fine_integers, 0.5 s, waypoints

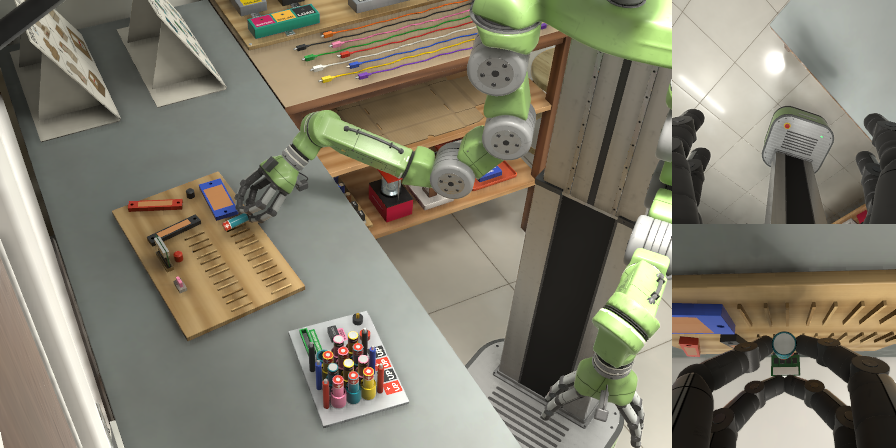R 413 -606 72, 74 -29 -60, 36 93 0, 14, tips 19 -14 146, 18 16 146, -18 5 143, -18 -5 143. L 491 273 160, 0 0 -100, 31 -95 0, 126, tips 18 74 147, 18 -74 147, -18 -74 147, -18 74 147. Base. Camera 1392 463 1415, -55 -46 -70, -63 78 -1
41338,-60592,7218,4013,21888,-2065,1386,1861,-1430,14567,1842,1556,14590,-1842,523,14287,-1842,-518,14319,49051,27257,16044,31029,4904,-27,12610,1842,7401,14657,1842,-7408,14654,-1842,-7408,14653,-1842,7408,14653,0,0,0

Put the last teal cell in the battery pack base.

47806,-48422,11304,8193,24468,2293,0,1865,887,13345,1842,-1826,12712,-1842,-1960,12725,-1842,1987,12744,49066,27334,16014,31020,4902,-31,12610,1842,7401,14657,1842,-7409,14653,-1842,-7409,14653,-1842,7409,14653,-6,20,1
